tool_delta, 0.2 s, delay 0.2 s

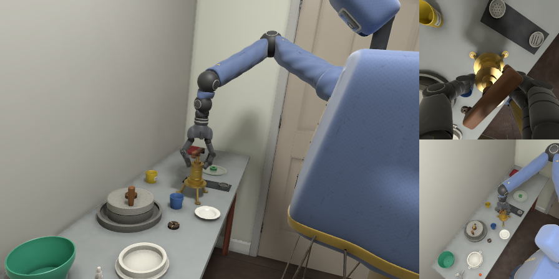R -9 421 1193, 1 100 -1, 98 0 18, 49, tips 0 -37 176, 15 35 178, -15 34 178. Base. Camera 579, 3 25 97, 99 -11 0

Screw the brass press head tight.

R501501500501500590485t500532489i500475493m500475492 B500500500
